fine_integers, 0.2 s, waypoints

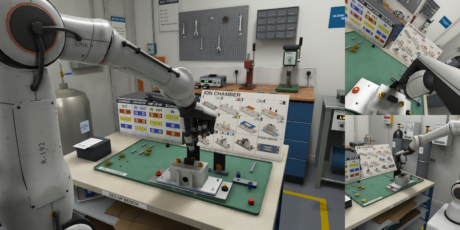R 605 -74 146, 7 -1 -100, 99 -11 7, 0, tips 22 56 176, 24 79 178, 9 64 89, -14 61 80, -31 59 72. Base. Camera -169 -343 491, 88 40 -27, 40 -91 -3
60460,-7385,14624,23071,20584,715,0,2163,5650,17636,2362,7856,17794,921,6417,8937,-1411,6066,7953,-3140,5933,7202,0,0,0

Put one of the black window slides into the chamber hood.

60491,-7416,14358,23071,20583,721,0,2222,6579,17295,2469,6990,17434,917,6426,8938,-1474,6031,8014,-3088,5932,7191,0,-2,0
